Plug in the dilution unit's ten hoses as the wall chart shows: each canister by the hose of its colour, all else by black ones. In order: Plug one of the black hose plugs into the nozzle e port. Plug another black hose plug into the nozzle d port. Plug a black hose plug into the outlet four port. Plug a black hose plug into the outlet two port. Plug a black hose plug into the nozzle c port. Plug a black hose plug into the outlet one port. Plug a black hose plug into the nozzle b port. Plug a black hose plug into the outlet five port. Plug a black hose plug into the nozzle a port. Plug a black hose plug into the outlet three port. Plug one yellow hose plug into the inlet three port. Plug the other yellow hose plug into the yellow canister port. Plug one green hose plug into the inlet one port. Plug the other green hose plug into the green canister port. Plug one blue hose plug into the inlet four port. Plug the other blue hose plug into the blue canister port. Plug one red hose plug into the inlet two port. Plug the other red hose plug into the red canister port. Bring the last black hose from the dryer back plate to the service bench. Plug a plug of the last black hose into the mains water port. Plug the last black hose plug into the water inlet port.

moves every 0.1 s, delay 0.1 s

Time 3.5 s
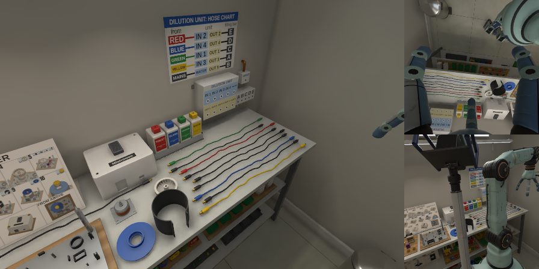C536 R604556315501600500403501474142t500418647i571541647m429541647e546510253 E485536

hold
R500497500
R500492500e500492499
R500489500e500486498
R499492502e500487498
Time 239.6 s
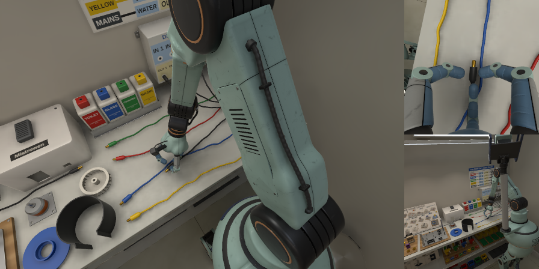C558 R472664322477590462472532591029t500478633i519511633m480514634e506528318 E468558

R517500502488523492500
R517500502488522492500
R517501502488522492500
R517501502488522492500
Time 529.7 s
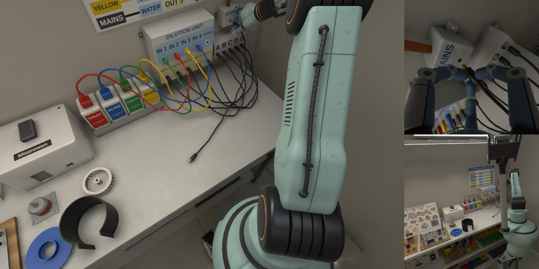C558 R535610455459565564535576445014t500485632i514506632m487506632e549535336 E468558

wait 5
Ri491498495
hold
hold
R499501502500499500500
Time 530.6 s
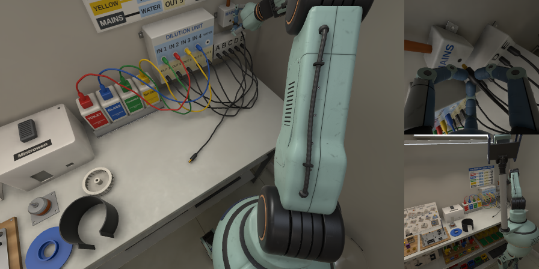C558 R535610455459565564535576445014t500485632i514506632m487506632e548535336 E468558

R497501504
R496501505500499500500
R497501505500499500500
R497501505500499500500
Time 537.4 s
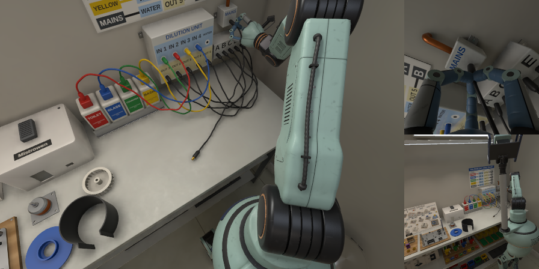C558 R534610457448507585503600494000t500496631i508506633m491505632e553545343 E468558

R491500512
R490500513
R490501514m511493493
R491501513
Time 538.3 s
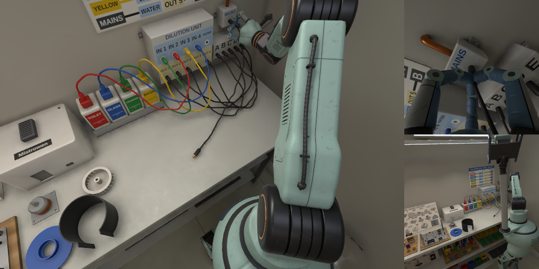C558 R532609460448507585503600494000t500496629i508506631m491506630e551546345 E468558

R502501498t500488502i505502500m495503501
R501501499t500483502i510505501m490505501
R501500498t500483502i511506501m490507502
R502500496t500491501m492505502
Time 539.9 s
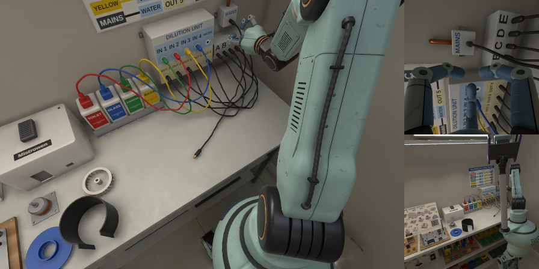C558 R534606432464527589467586461028t500479632i519511633m481511633e546522322 E468558

R490512476481515516500
R490511476482516516500
R490512476483516516500
R490512476484516517500
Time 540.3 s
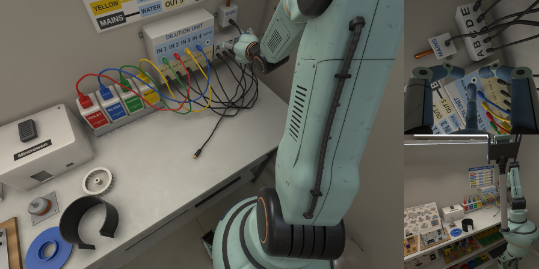C558 R530612422475544586437561451027t500479632i519511633m481511633e540516314 E468558

R490512476484517517500
R490512476484517516500
R489512476484518515500
R489513476484518515500
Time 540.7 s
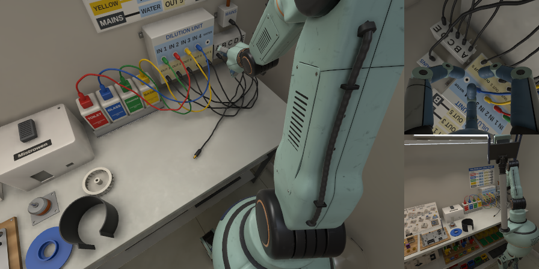C558 R526618411483559579414530460027t500479632i519511633m481511633e536513307 E468558

R490512477484518515500
R490513477484520515500
R490512477485520514500
R490512477485520513500
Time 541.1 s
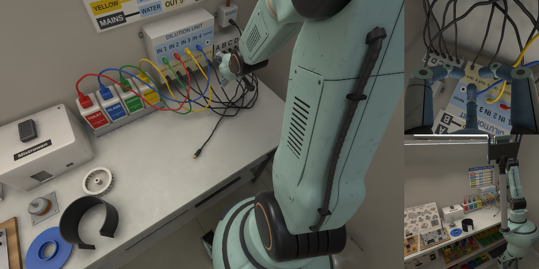C558 R522624400489573567401501484027t500479632i519511633m481511633e534511303 E468558

R490513477485521513500
R490513477485521512500
R490512478485521511500
R490512478485522511500
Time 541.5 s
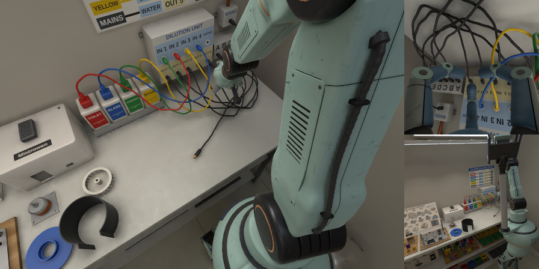C558 R518630389493585552403481518027t500479632i519511633m481511633e532510301 E468558

R490512478485522510500
R491511478485523509500
R492511479485523509500
R492512480484522508500
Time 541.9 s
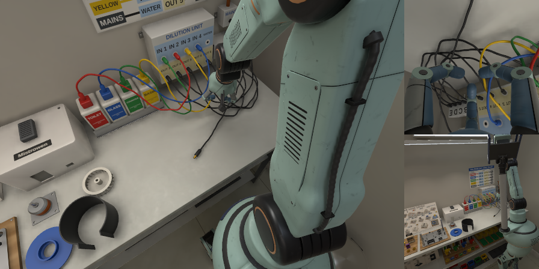C558 R514636377494595532423475558027t500479632i519511633m481511633e530511302 E468558

R492512480484523507500
R492511480484523506500
R492511480484522506500
R493511480483523505500
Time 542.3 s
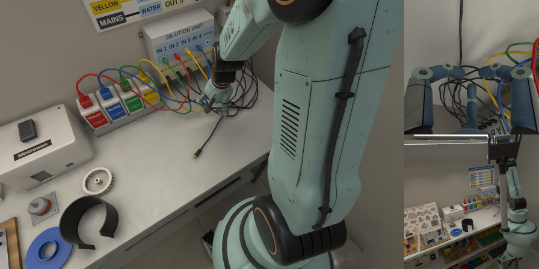C558 R511640369492599514447484583027t500479632i519511633m481511633e529512305 E468558

R493511481483523504500
R493512482482523503500
R493512482482522503500
R493512483482522502500
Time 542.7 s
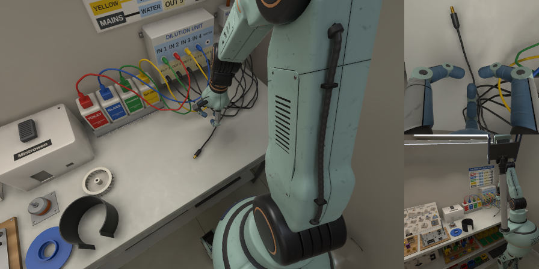C558 R507646359486598489484509598027t500479632i519511633m481511633e528517314 E468558

R494513483481522501500
R494513485482520501500
R497508492489512500500
R499503497
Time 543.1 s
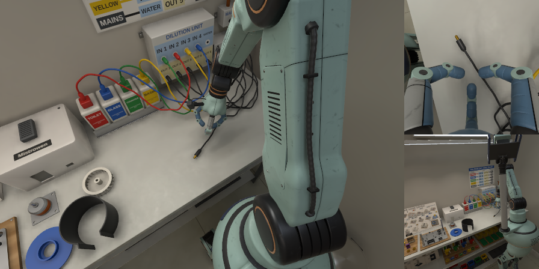C558 R504652351478593469514534593027t500479632i519511633m481511633e527523321 E468558

hold
hold
R498508495492509500500
R496515490483518499500
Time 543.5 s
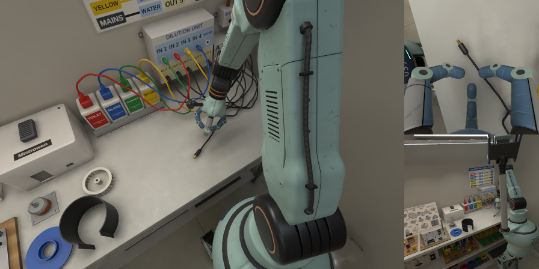C558 R504652351478592468516535592027t500479632i519511633m481511633e527523322 E468558

R496518490480520499500
R496519491481519499500
R497519493487513499500
R498518495493507499500
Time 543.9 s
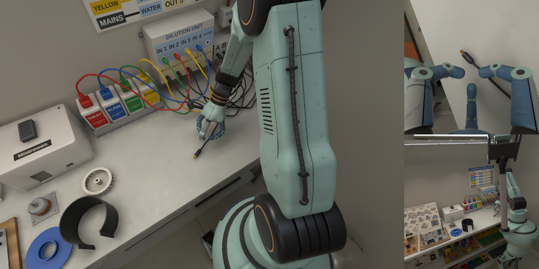C558 R502659346468582452540558571027t500479632i519511633m481511633e528533332 E468558

R499511497497503500500
hold
R500500500
hold
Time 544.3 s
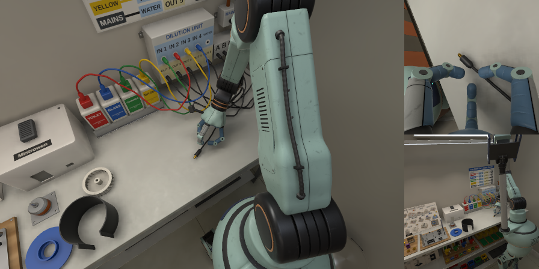C558 R501664345465578449545562564027t500479632i519511633m481511633e528538337 E468558

R499500499
R495502493
R491504486
R490505484
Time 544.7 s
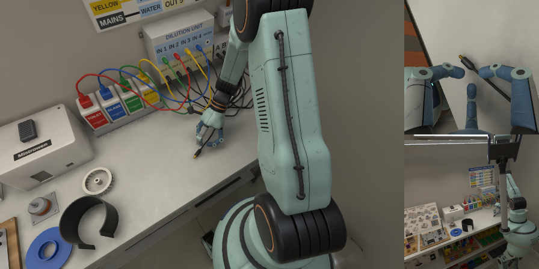C558 R499664343465579449545562565027t500479632i519511633m481511633e527538336 E468558

R491505487501499500500
R494506490
R497508494
R498509497
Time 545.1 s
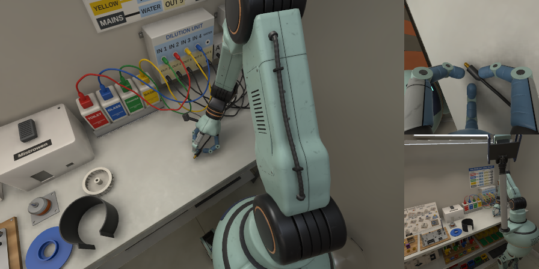C558 R496667337466579449544561566027t500479632i519511633m481511633e524537336 E468558

R499508499
R500507500
R500506500
Ri500501500m501501500
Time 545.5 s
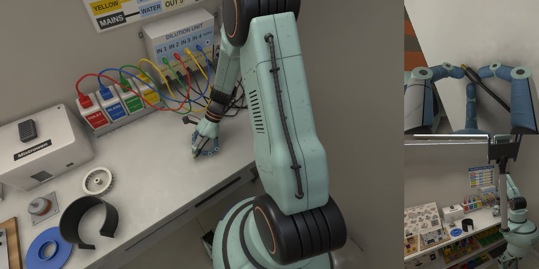C558 R496670337465579449544561566026t500479632i519509633m481509632e523540337 E468558

hold
R499504498i500503500m501503501
Ri499504500
Rt500505500i495501501m505500501
Ri496500501m504500501
Ri496500501m504500501
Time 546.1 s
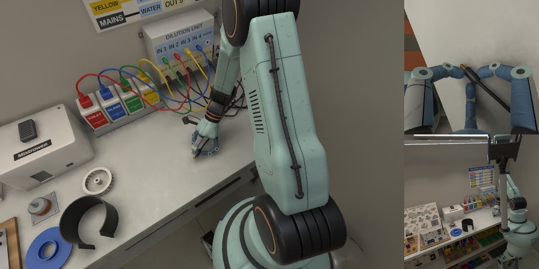C558 R496670337466580450544561566025t500479632i519508632m481508632e523540337 E468558

Rt500504500i495500500m505500500
Rt500499500i495500500m505500500
Ri499502500
Rt500501499i496500498m503500498
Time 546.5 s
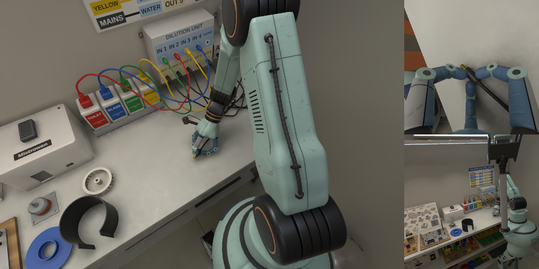C558 R496670337466579450544561566016t500483632i515506633m486506632e523540337 E468558

Rt500503498i495500497m504500497
Rt500505498i493499497m505500497
hold
Rm506499497
Ri493498496
Rt500503499i492498496m507498496
R500500499t500504499i491497495m508497495
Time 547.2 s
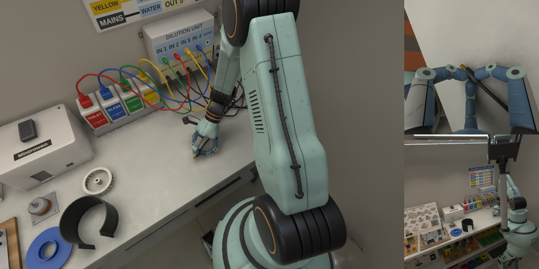C558 R496670337465579450544561566014t500485630i514506632m486505632e523540337 E468558

R500497499
R500494499t500504499i490496494m510497494
R500491500
R500488500m511497493
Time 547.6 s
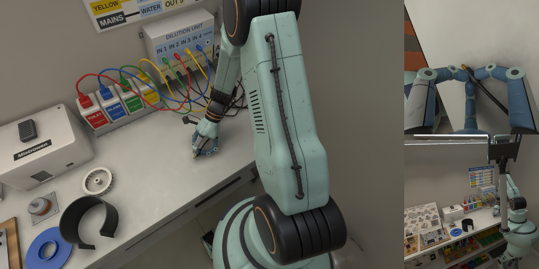C558 R496669337465579449544561566013t500487630i514505632m486505632e523539337 E468558

R500486500t500501500i490497493
R500483500
R500482500i489497493
R500489500
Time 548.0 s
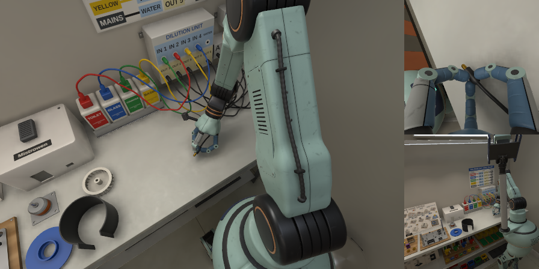C558 R496663337465579449544561566012t500487630i514505632m486505632e524534333 E468558

hold
hold
hold
hold
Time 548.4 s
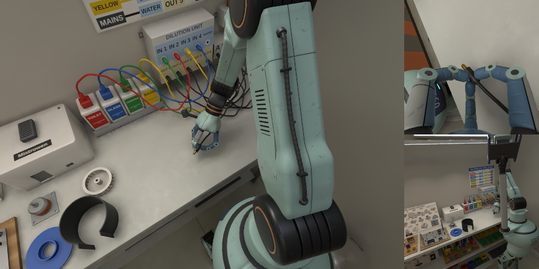C558 R496660337465579449544561566012t500487630i514505632m486505632e524532331 E468558

Rt500501501m512497493
Ri489497492m512497492
hold
hold
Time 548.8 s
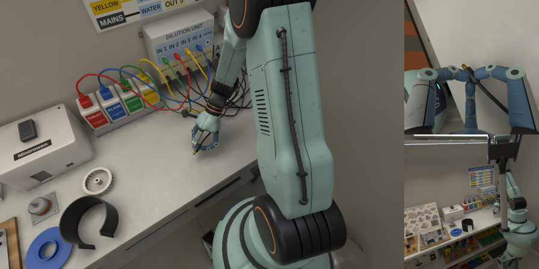C558 R496660337465579449544561566012t500487630i514505632m486505632e524532331 E468558

hold
Ri488498492
Rm512498492
hold
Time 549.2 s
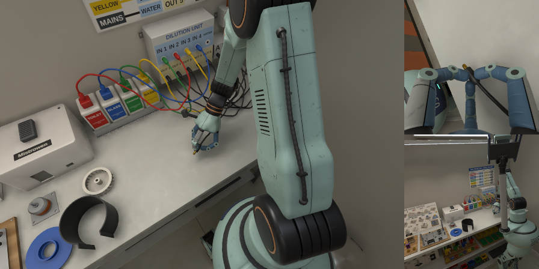C558 R496660337465579449544561566012t500487631i514505632m486505632e524532331 E468558

hold
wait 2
R504485505499508501500
R508470511498516502500t500500501
R515464519498521502500
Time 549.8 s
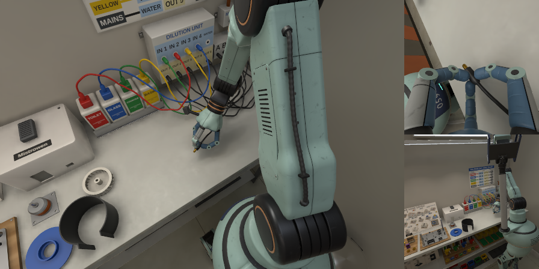C558 R497655338460578452549563561012t500487631i514506632m486505632e526531330 E468558

R519466525497522502500
R521466530496523503500
R521467531497524503500
R521468530497523503500m513499492
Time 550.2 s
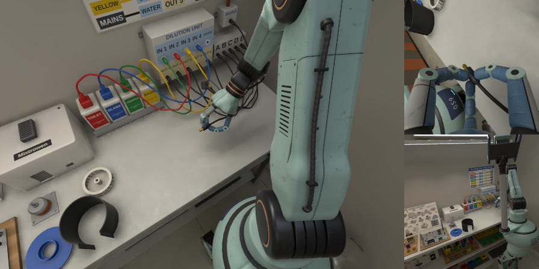C558 R506638352441574467565567536013t500487631i514506632m486505632e539521321 E468558

R521468531497524503500
R519470533497523503500
R517470535497523503500i488498492
R515472537497524503500
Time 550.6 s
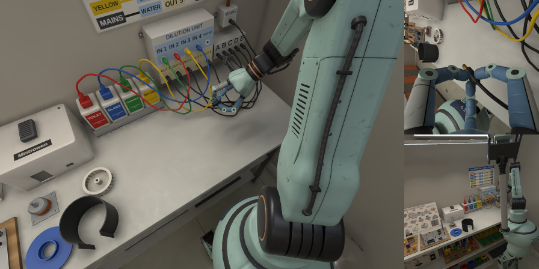C558 R513626365431570485570571511013t500487631i514506632m486506632e544518317 E468558

R512473537497523502500
R510474539497523502500i487499492m513498491
R510474540498524503500
R509475541498524503500
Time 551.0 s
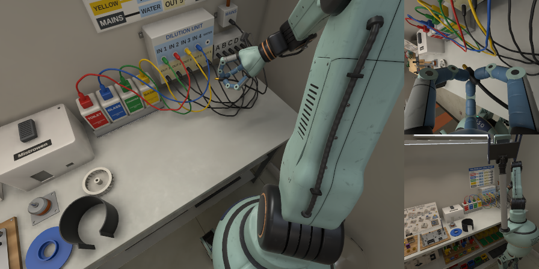C558 R518614382427568507566573483013t500487632i514506632m486506632e547516314 E468558

R508475540498524503500
R506478542498524502500
R503484544497524502500
R495499543497524503500
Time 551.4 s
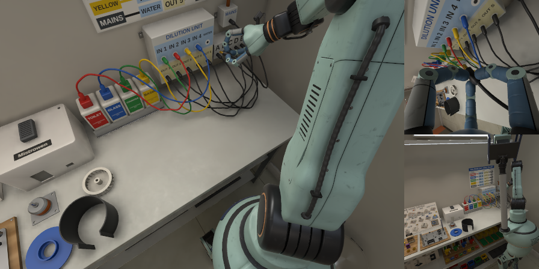C558 R521603401431565530552574458013t500487632i514506632m486506632e547515312 E468558

R486513541498524503500
R482522537498523502500
R482525529498521501500
R484523523499518501500t500499500
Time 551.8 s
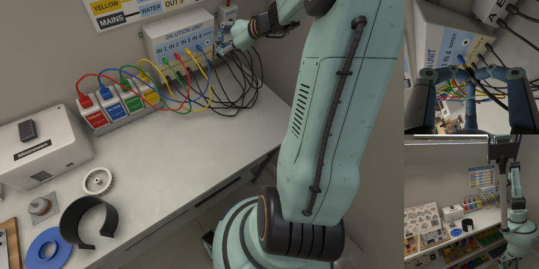C558 R516609419442564549531574440013t500487632i514507632m486506632e544518317 E468558

R487519517499513501500
R490515513500508500500
R493512510
R496507505
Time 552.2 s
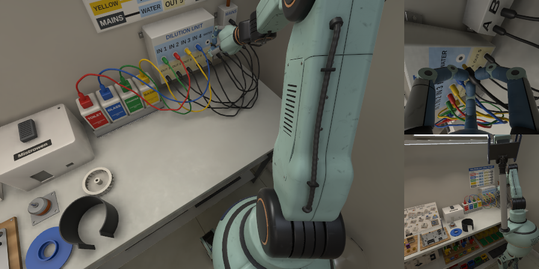C558 R511616427450564558519574435014t500486632i514507632m486506632e540522322 E468558

hold
hold
hold
hold
Ri488497492
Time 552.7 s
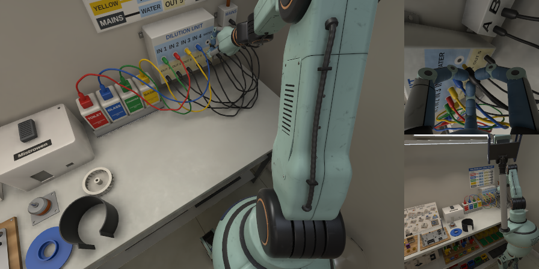C558 R511617428450564558520574435013t500486632i514507632m487506632e539523324 E468558

hold
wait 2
Rm513499492
hold
hold
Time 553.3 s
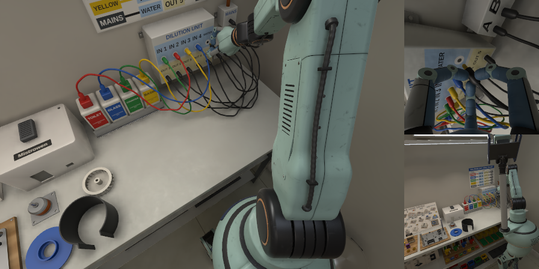C558 R511618428450564558520574435013t500486632i513506632m487506631e539523324 E468558

hold
hold
hold
hold
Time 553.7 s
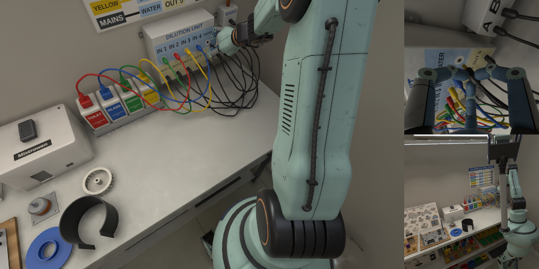C558 R511618428450564558520574435013t500486632i513506631m487506631e539523324 E468558

hold
hold
Rt500501500m513498492
hold
Rm512498492
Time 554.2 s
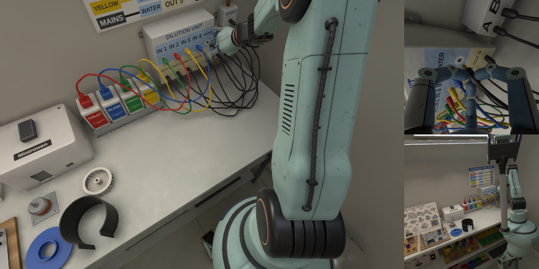C558 R511618428450564558520574435013t500486632i513506631m487506631e539523324 E468558

R500500501
R499500503500499500500
R499500504500497500500
R499500505500497501500
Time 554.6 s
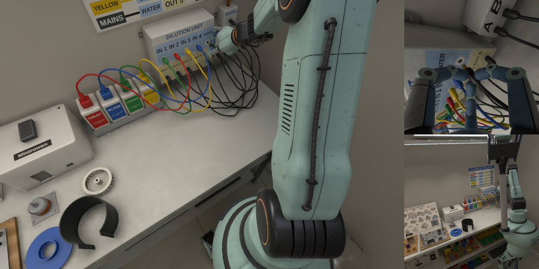C558 R510617429449564557521574436013t500486632i514506631m487506631e539523324 E468558

R498500506501498501500
R497500506
R497500505501500500500
R497499504503501502500
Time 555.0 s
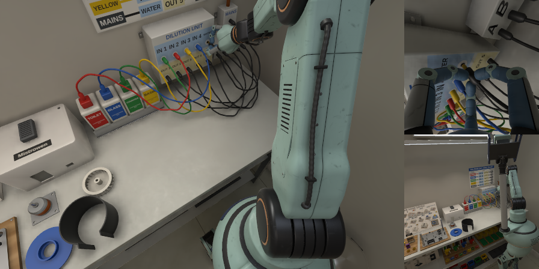C558 R509617431447563557522575437013t500486632i514506631m487506631e539525326 E468558

R498498503505501503500
hold
Rt500504497i490496495m509496495
hold
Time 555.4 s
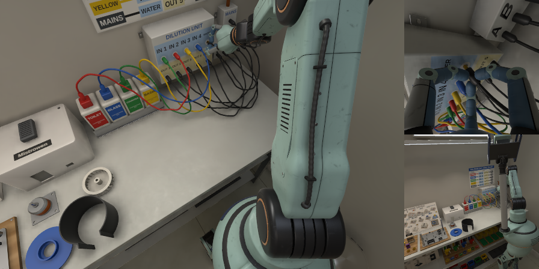C558 R509617432446559560519578440013t500487631i514507631m487506631e539526327 E468558

hold
Rt500501499i490496494m510496494
R499500502501500501500t500502498i488494491m513495491
R498499504504501502500t500503498i485493489m515494489
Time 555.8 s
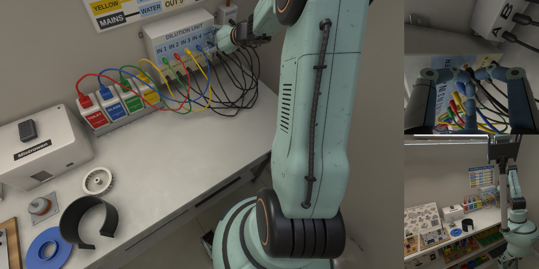C558 R509617432446559560519578440011t500489629i514506632m486505632e539526327 E468558

R498498505505502503500t500504497m515494490
R497498505i485494490
R497500505t500503498
R496500505
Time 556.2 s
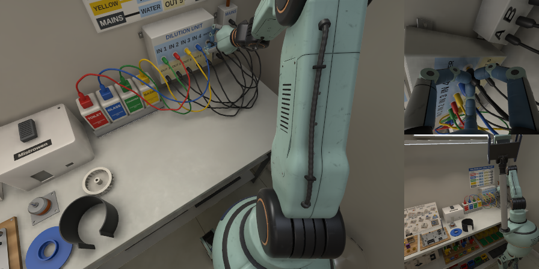C558 R508616433445555564516581444010t500491628i514506632m486505631e539526327 E468558

R496500505t500502500
Ri485494489
R497501504t500501501m515494489
Ri484494489
Rm516494489
hold
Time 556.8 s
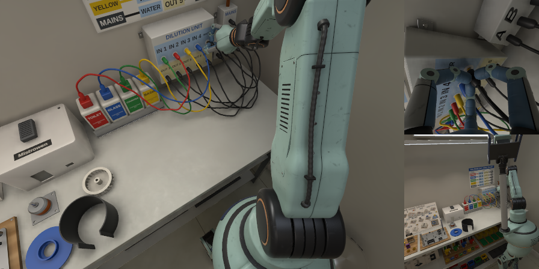C558 R508616434445554564516581444010t500491628i514506632m486506632e539526328 E468558

hold
Ri484495489
R497501505
hold
R496500505
hold
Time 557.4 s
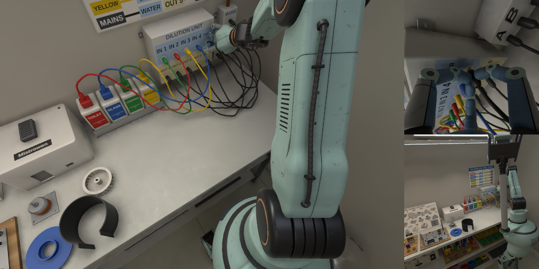C558 R508616434445554564516581444011t500491628i514506632m486506632e539526328 E468558

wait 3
R497500505
hold
R496500506m516493488
Rt500501501
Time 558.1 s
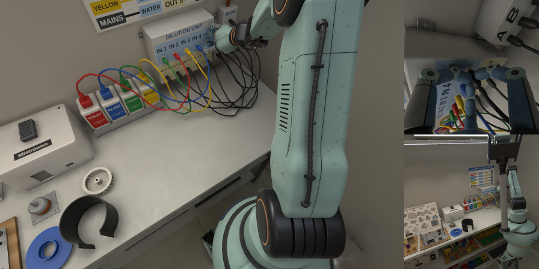C558 R507616434445555564516581444010t500491628i514506632m486506632e539527328 E468558

R497500505
hold
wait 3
Ri491497495m509496494
Rt500500499i499500500m501500500
